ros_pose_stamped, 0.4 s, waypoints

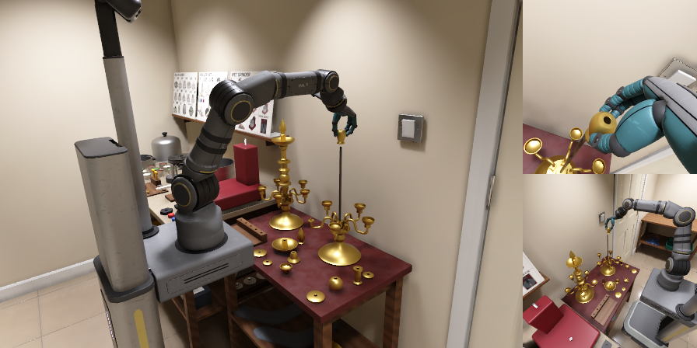R 568 -44 465, 7 32 -94, 98 -22 -1, 25, tips 13 20 104, 20 58 105, 6 58 105. Base. Camera -271 -860 704, 51 80 -31, 83 -55 -6
pose: {position: {x: 0.5685, y: -0.0440, z: 0.4654}, orientation: {x: -0.770, y: -0.616, z: -0.129, w: 0.107}}
gripper: {position: 0.0253}
thumb: {thumb_x: 0.0130, thumb_y: 0.0204, thumb_z: 0.1041}
index: {index_x: 0.0199, index_y: 0.0581, index_z: 0.1055}
middle: {middle_x: 0.0056, middle_y: 0.0585, middle_z: 0.1048}
base: {forward: 0.0000, left: 0.0000, turn_left: 0.000}

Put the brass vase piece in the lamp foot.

pose: {position: {x: 0.5757, y: -0.0376, z: 0.4600}, orientation: {x: -0.779, y: -0.604, z: -0.132, w: 0.101}}
gripper: {position: 0.0103}
thumb: {thumb_x: 0.0138, thumb_y: 0.0320, thumb_z: 0.1007}
index: {index_x: 0.0189, index_y: 0.0507, index_z: 0.1032}
middle: {middle_x: 0.0055, middle_y: 0.0522, middle_z: 0.1029}
